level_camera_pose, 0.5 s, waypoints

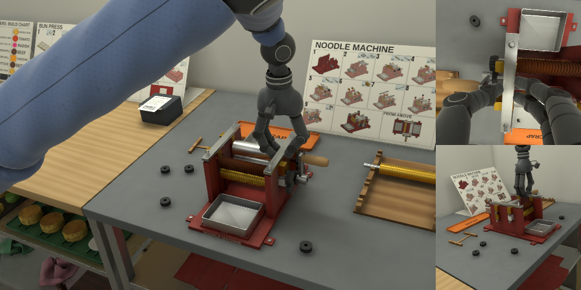R 96 595 920, 0 100 0, -88 0 47, 15, tips 0 -19 176, 15 18 178, -15 18 178. Base. Camera 760, -6 52 85, 99 11 0
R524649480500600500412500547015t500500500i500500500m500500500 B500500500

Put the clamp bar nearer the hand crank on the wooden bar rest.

R524644480500600500412500547000t500521490i500481493m500484493
